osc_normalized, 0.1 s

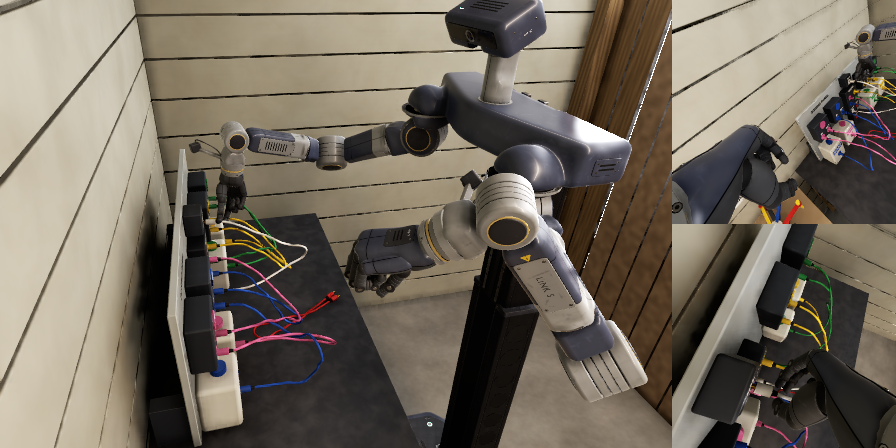R 616 -318 352, 28 54 -79, -13 -80 -59, 13, tips 16 33 124, 23 61 125, 6 62 125, -10 40 66, -21 40 59. L 406 342 586, 12 -25 -96, -88 43 -22, 12, tips 15 -28 124, 16 -66 125, 6 -44 75, -10 -40 66, -21 -39 59. Base. Camera 598 864 1014, -22 -83 -51, -97 24 2

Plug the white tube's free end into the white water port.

[0.003, 0.003, -0.001, -0.007, -0.014, -0.005, 0.75, -0.006, -0.059, 0.015, 0.004, 0.028, 0.010, 0.001, 0.019, 0.010, 0.000, 0.000, 0.007, -0.004, 0.000, 0.010, 0.000, 0.000, 0.000, 0.000, 0.000, 0.000, 0.74, 0.000, 0.000, 0.000, 0.000, 0.000, 0.000, 0.000, 0.000, 0.000, 0.000, 0.000, 0.000, 0.000, 0.000, 0.000, 0.000, 0.000, 0.000]
